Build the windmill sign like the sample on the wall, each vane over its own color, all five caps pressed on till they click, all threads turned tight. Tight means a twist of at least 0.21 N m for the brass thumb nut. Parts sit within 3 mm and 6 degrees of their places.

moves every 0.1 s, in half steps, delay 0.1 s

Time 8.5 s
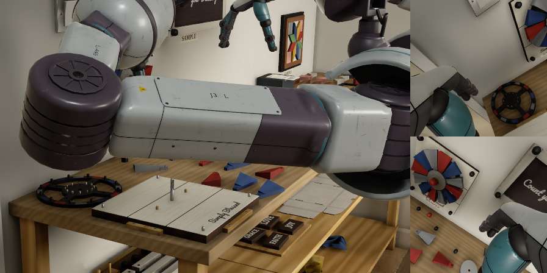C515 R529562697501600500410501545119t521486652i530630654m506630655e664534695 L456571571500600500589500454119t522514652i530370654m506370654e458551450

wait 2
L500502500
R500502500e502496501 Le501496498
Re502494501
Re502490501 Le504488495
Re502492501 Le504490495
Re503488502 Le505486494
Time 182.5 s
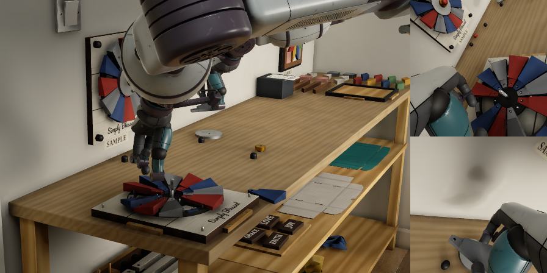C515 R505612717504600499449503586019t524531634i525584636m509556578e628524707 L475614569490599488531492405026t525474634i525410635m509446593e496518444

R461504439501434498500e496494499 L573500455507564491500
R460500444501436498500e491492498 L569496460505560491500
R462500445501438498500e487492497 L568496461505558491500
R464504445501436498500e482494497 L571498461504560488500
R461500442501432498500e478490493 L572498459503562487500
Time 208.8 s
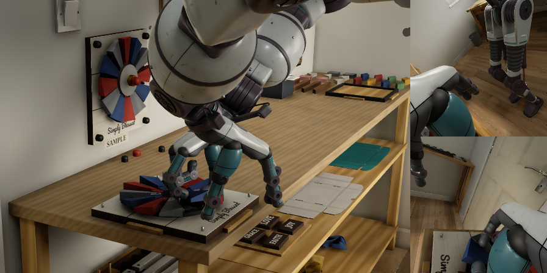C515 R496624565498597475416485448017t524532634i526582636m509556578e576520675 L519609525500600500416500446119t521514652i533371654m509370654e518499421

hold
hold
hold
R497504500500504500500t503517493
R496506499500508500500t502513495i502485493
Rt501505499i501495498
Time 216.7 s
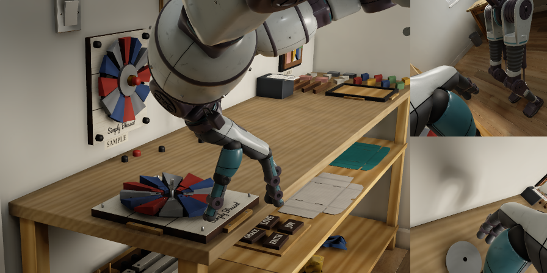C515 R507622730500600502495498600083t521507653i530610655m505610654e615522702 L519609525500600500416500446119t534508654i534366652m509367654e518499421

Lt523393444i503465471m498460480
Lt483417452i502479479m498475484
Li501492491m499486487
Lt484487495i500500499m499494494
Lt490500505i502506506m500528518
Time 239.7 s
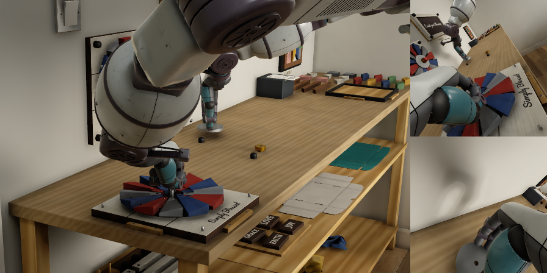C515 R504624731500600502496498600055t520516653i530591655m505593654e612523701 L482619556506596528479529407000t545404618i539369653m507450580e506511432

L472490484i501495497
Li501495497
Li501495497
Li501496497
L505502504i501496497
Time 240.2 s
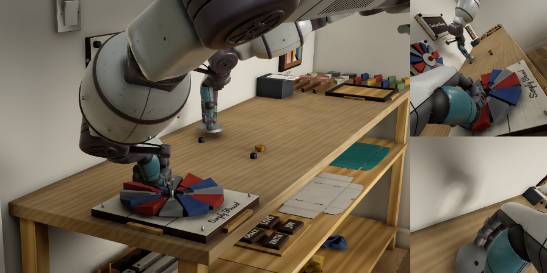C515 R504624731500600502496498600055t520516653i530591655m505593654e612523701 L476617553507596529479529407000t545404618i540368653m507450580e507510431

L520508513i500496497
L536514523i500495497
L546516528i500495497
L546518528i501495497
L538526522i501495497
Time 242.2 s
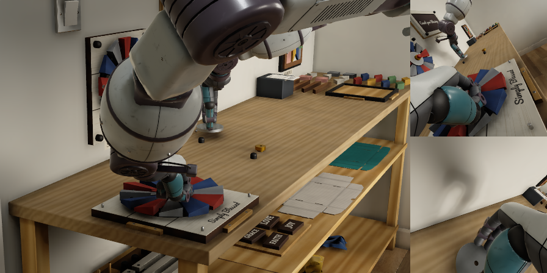C515 R504624731500600502496498600055t520516653i530591655m505593654e612523701 L486627559507596529479529407000t545404618i539369653m507450580e503515435

L471456482i501495497
L456466471i501495497
L449476468i500495497
L455484473i500495497
L474492485i500495497
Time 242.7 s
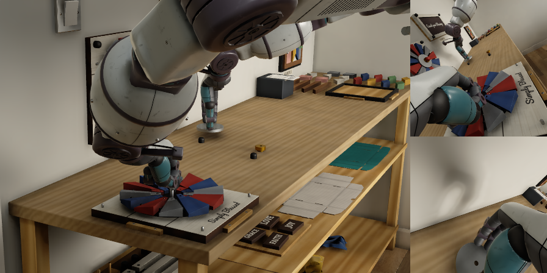C515 R504624731500600502496498600055t520516653i530591655m505593654e612523701 L479618555506596529479529407000t545404618i540369653m507450580e506511431

Li501496497
Li501496497
Li501496497
L505502494i501495497
L522508482i501495497
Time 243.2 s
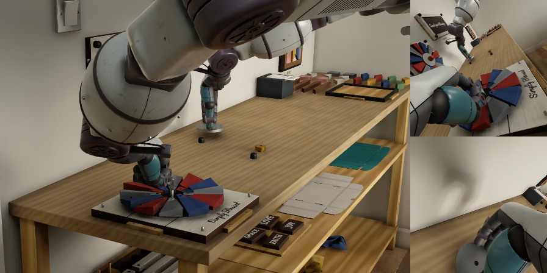C515 R504624731500600502496498600055t520516653i530591655m505593654e612523701 L476617553506596528479529407000t545404618i539369653m507450580e507510431

L537516468i501495497
L548520461i501495497
L551520461i501495497
L552520459i500495497
L548522461i500495497
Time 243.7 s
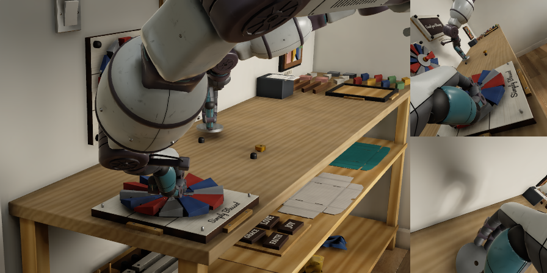C515 R504624731500600502496498600055t520516653i530591655m505593654e612523701 L485620545506596529480529407000t545404618i540369653m507450580e511507427

L541528466i501495497
L531534476i501496497
L518536486i501496497
L506534495i501496497
L499522502i501495497
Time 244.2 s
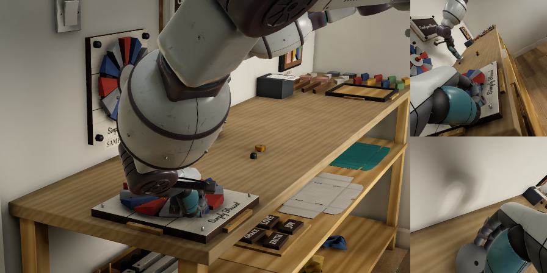C515 R504624731500600502496498600055t520516653i530591655m505593654e612523701 L494628538506596529480529407000t545404618i540369653m507450580e513505425

L498508503i501495497
L498500503i500495497
L499500504i500495497
L498500506i500495497
L498500506i501495497
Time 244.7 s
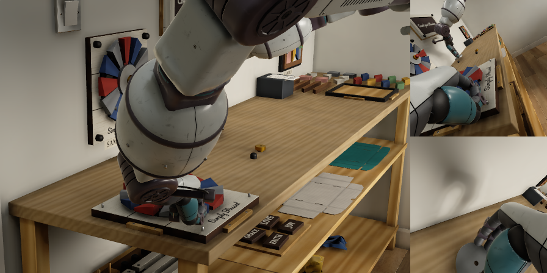C515 R504624731500600502496498600055t520516653i530591655m505593654e612523701 L494630539507596529480529407000t545404618i539369653m507450580e512508426

Li501495497
L499500502i501495497
L501500498i501495497
L502498497i501496497
L502484497i501496497
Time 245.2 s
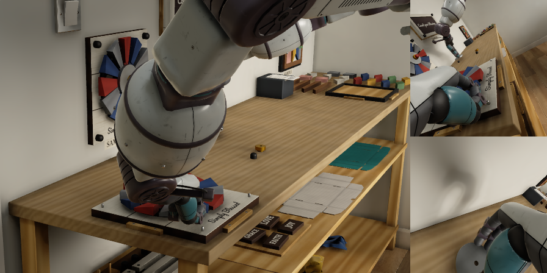C515 R504624731500600502496498600055t520516653i530591655m505593654e612523701 L493630540507596529480529407000t545404618i539368653m507450580e512508426

L498466499i501496497
L485460509i500495497
L471464521i500495497
L460472532i500495497
L452478536i501495497
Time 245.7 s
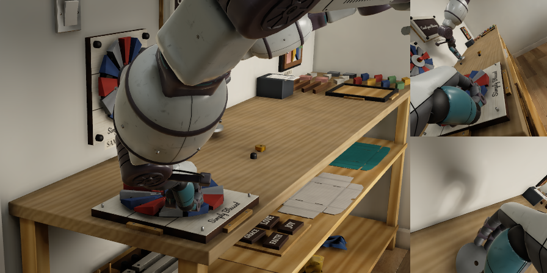C515 R504624731500600502496498600055t520516653i530591655m505593654e612523701 L491623541506596529480529407000t545404618i539369653m507450580e513506425

L449480539i501495497
L451480538i501495497
L456480534i501495497
L462482529i501495497
L477490520i501496497
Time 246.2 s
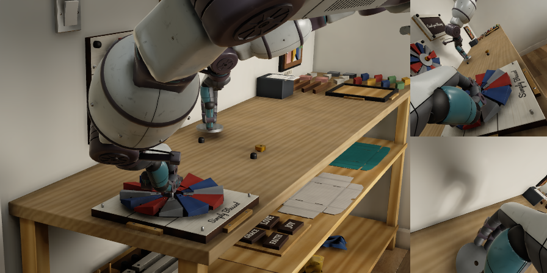C515 R504624731500600502496498600055t520516653i530591655m505593654e612523701 L479618550507596528479529407000t545404618i539368653m507450580e508509430

Li501496497
Li501496497
Li500495497
Li500495497
Li500495497
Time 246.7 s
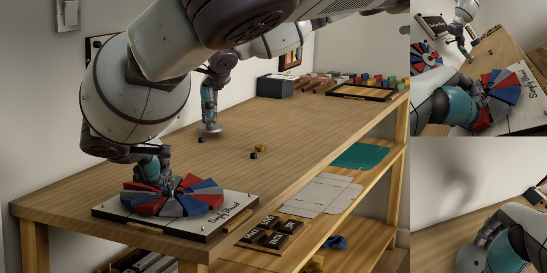C515 R504624731500600502496498600055t520516653i530591655m505593654e612523701 L476617553507596528479529407000t545404618i540369653m507450580e507510431

L506502492i501495497
L520510477i501495497
L534516463i501495497
L541518456i501495497
L544520456i501495497
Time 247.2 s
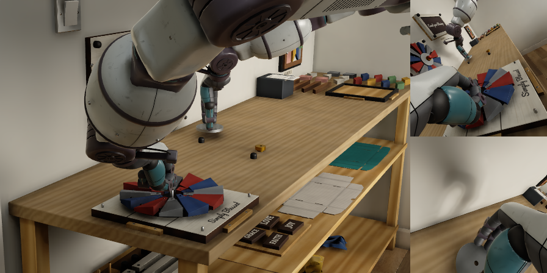C515 R504624731500600502496498600055t520516653i530591655m505593654e612523701 L479619549506596528480529407000t545404618i539369653m507450580e509509429

L543522455i501496497
L538524461i501496497
L531530466i501496497
L523536477i500495497
L513538487i500495497
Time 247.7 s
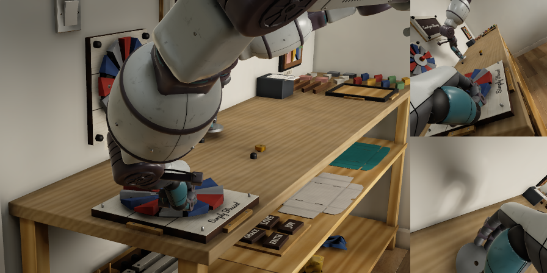C515 R504624731500600502496498600055t520516653i530591655m505593654e612523701 L489624538506596529480529407000t545404618i540369653m507450580e513505424

L504530498i500495497
L499516502i501495497
L496504505i501495497
L499500504i501495497
L499500504i501495497
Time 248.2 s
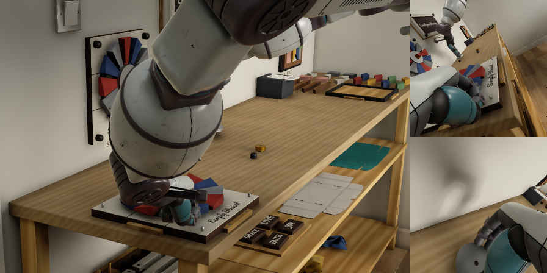C515 R504624731500600502496498600055t520516653i530591655m505593654e612523701 L490630537507596529480529407000t545404618i539369653m507450580e512507426

L499500504i501495497
L498500503i501496497
Li501496497
L501500498i501496497
L504500495i500495497
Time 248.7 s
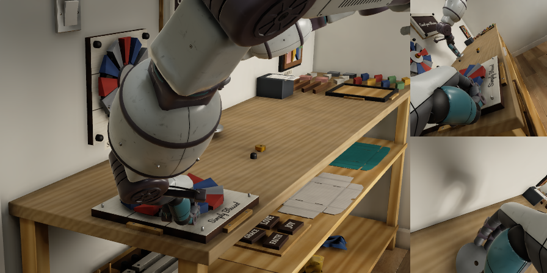C515 R504624731500600502496498600055t520516653i530591655m505593654e612523701 L490630538507596529480529407000t545404618i540369653m507450580e512508426

L502490494i500495497
L498470499i500495497
L489456511i501495497
L472456529i501495497
L457466545i501495497
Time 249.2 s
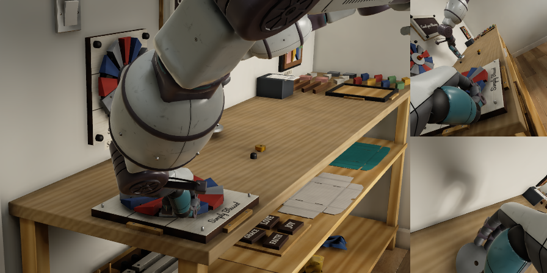C515 R504624731500600502496498600055t520516653i530591655m505593654e612523701 L490625538506596529480529407000t545404618i539369653m507450580e514506424

L448472554i501495497
L448476551i501495497
L453476547i501496497
L465480536i501496497
L483490519i501496497
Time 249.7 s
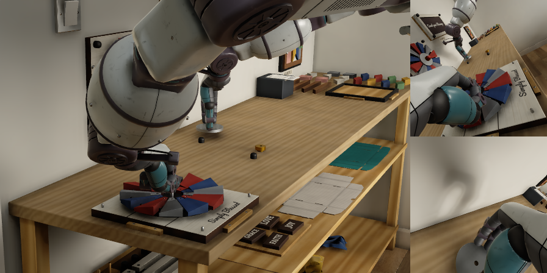C515 R504624731500600502496498600055t520516653i530591655m505593654e612523701 L478618550507596528479529407000t545404618i540369653m507450580e508509430

Li500495497
Li500495497
Li500495497
Li501495497
Li501495497
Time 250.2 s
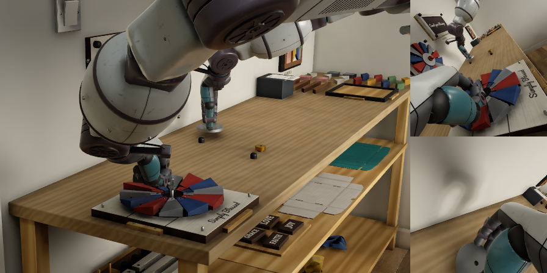C515 R504624731500600502496498600055t520516653i530591655m505593654e612523701 L476617553506596528479529407000t545404618i539369653m507450580e507510431

Lt499506508i500499499m500501504
Lt498525522i498498499m500503522
Lt489568538i496499500m500472561
Lt481594528i495499500m501433567
Lt483581511m502422546
Lt487547496m502446513
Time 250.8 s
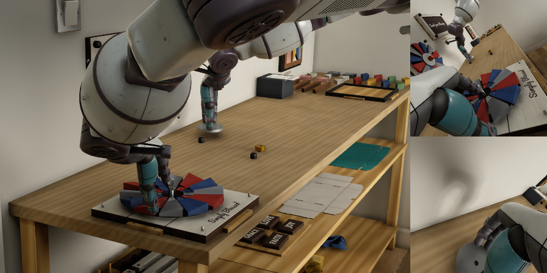C515 R504624731500600502496498600055t520516653i530591655m505593654e612523701 L476617553506596528479529407073t531482658i534370654m508408651e507510431

Lt493519495m501476500
hold
hold
hold
Lt500501500
hold
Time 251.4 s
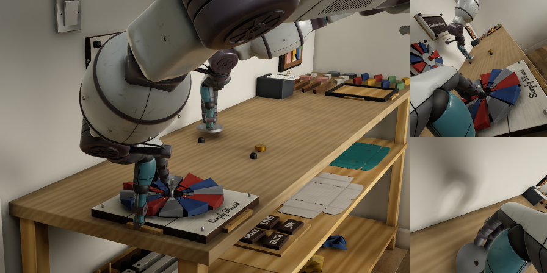C515 R504624731500600502496498600055t520516653i530591655m505593654e612523701 L476617553506596528479529407119t521513652i533372654m509370655e507510431

hold
R496486476500492500500 L512494474492500501500
R492476448500484500500 L528488444482500504500
R487470412500472500500e511476509 L544478413472500506500e560460445
R484476387500464500500e506476505 L553476399467500507500
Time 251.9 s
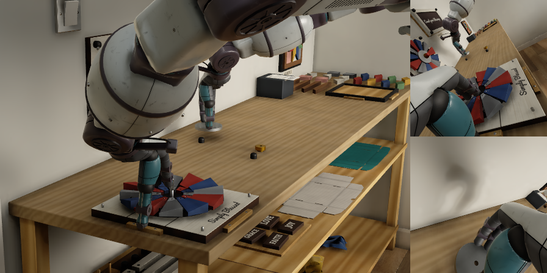C515 R503621725500600502489498599055t520516653i530591655m505593654e613522701 L479616545505598520479521405119t521514652i533372654m509370655e510507428

R478480372500460500500e500480503 L545478409469500507500
R478484372500458500500e496484499 L535488429475500506500
R478488372498458499500e491486498 L518496463486500502500
R477482373498458499500e486484495
R476486370498458499500e481488493 L500500500
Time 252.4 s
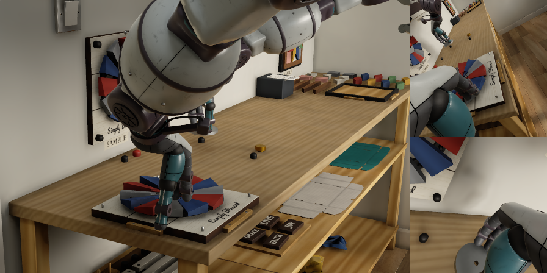C515 R498616693499600502455498589055t520516653i530591655m505593654e613517702 L488612527500600501479501402119t521514652i533372654m509370655e523498417

R478484372499458502500e477488490
R479482370497460500500e471488488
R479480370497458500500e467488484
R478482372498458499500e463490482
R479484373500458500500e462490478
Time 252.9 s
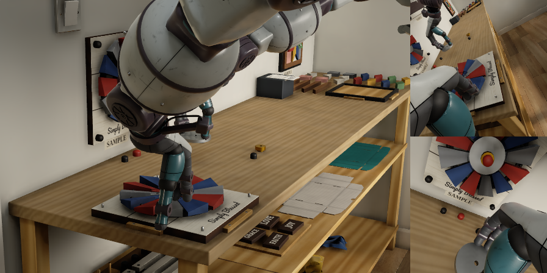C515 R493613660499600501425498567055t520516653i530591655m505593654e606514699 L488612527500600501479501402119t521514652i533372654m509370655e523498417

R478484372499460502500e457490474
R478484372499460502500e454490472
R479484370498458499500e450490469
R479482373498458499500e450490466
R479480373499458502500e448488462
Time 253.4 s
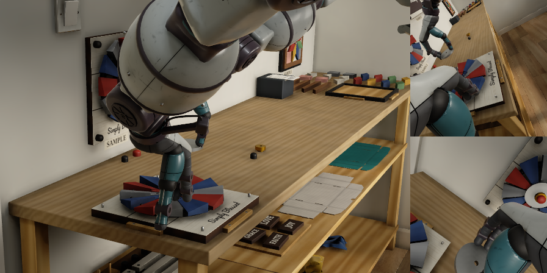C515 R488609627499600501407498535055t520516653i530591655m505593654e594511692 L488612527500600501479501402119t521514652i533372654m509370655e523498418

R479484373499458502500e446488458
R481490374498460499500e444492454
R479494383498462499500e448496452
R486510411497472500500e461508462
R492526445499482502500e475518473
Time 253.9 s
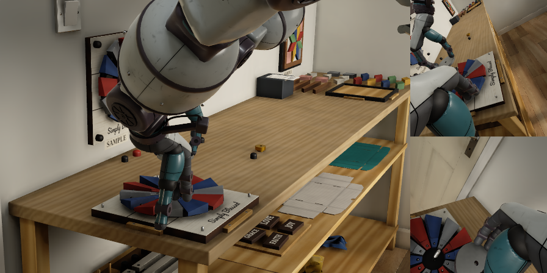C515 R483606596499600501400499501055t520516653i530591655m505593654e581509681 L487612527500600501479501402119t521514652i533372654m509370655e523498418

R497528478
hold
hold
R502498501
hold
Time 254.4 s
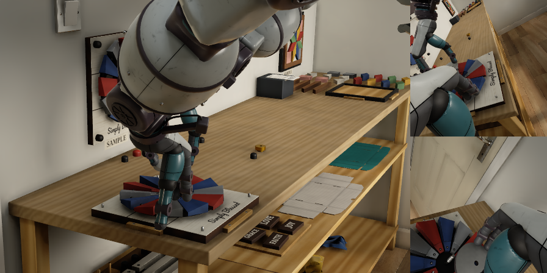C515 R483610591498600500400498496055t520516653i530591655m505593654e577512677 L488612527500600501479501402119t521514652i533372654m509370655e523498418

hold
R501500486
R500502470 L500500500
R502504458
R502504458
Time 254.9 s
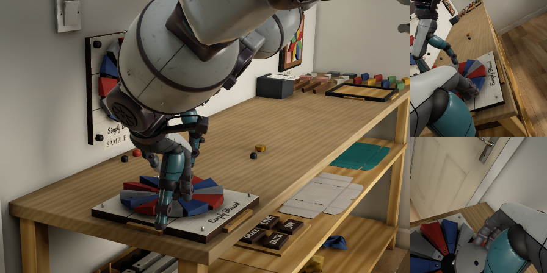C515 R483610588498600500400498496055t520516653i530591655m505593654e576512676 L488612527500600501479501402119t521514652i533372654m509370655e523498418

R503506464e482506481
R502508471
R502506484
R501502496
hold
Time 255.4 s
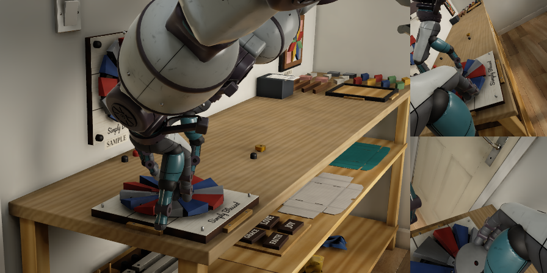C515 R483612580498600500400498496055t520516653i530591655m505593654e572515671 L487612527500600501479501402119t521514652i533372654m509370655e523498417

hold
hold
hold
R500500500
R500502500
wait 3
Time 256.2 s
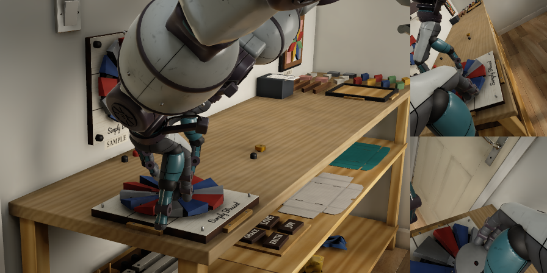C515 R484612581498600500400498496055t520516653i530591655m505593654e572515671 L487612527500600501479501402119t521514652i533372654m509370655e523498417

R500498500
hold
R500500500
R500504500
R500506500
R500506500
R500504500
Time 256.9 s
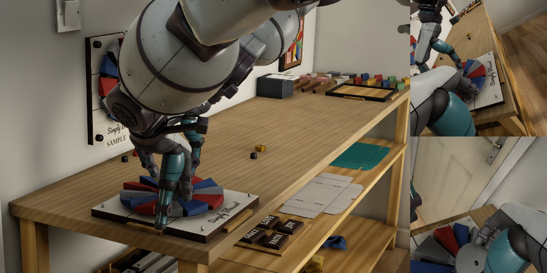C515 R483613581498600500400498496055t520516653i530591655m505593654e572516671 L487612527500600501479501402119t521514652i533372654m509370655e523498417

R500504500
hold
hold
hold
R500512500t504530495i499479495m501494499
R500522500
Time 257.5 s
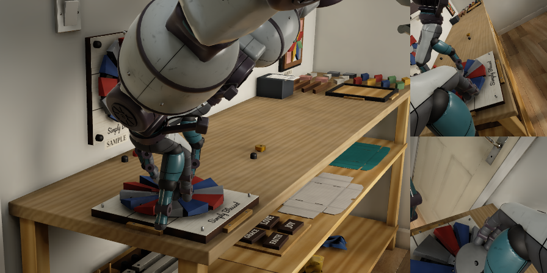C515 R483614581498600500400498496055t520516653i530591655m505593654e572516671 L487612527500600501479501402119t521514652i533372654m509370655e523498417

R500530500e498516496
R500526500
R500522500
R501518498t504529495
Rt503522497i499486497m500497499
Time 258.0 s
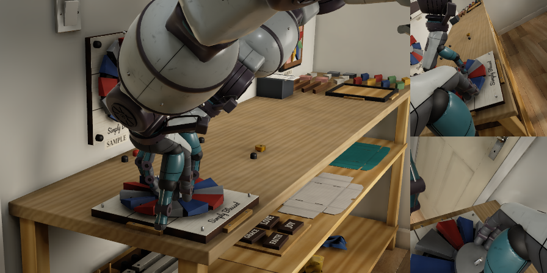C515 R483620581498600500400498496055t520517653i530591655m506593654e572520670 L487612527500600501479501402119t521514652i533372654m509370655e523498417

Rt502508499i499499499m500503500
Rt502499500i499509500m500508501
R500500500t502497500i499510500m500508501
Rt501496500i500509500
Ri500503500
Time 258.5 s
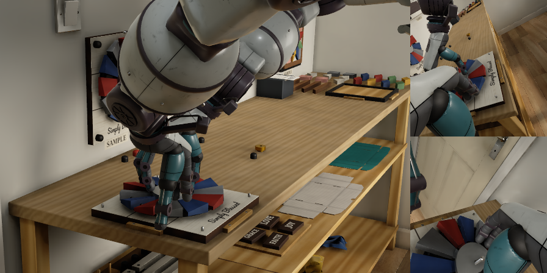C515 R483621581498600500400498496064t522516653i529600655m505601655e572521670 L488612527500600501479501402119t521514652i533372654m509370655e523498417

Rt500499500
R500492500
R500454500e501464506
R499416507500498500500t500503500i500498500m500498500e506434515
R500408533500488500500t500506500i500495500m500494500e523420533
R505436565500478500500t500509500i500492500m500491500e540428549
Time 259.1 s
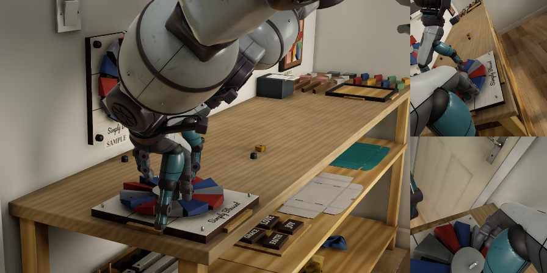C515 R483612581498600500400498496066t521515653i529601655m505601655e572515671 L487612527500600501479501402119t521514652i533372654m509370655e523498417

R506466600501470498500t500511500i500490500m500490500
R510486621500462497500t500503500i500494500m500494500 L501498506t500498501i500502501m500502500
R525500628500458497500t500502500i500495500m500495500e567430554 L506492528499504502500t500495502i500505501m500505500
R544504620498456499500t500502500e563416543 L516490555500508500500t500492501i500508500m500508499
R571504601498458499500e560410534 L527494589500512500500t500490501i500509500m500510500
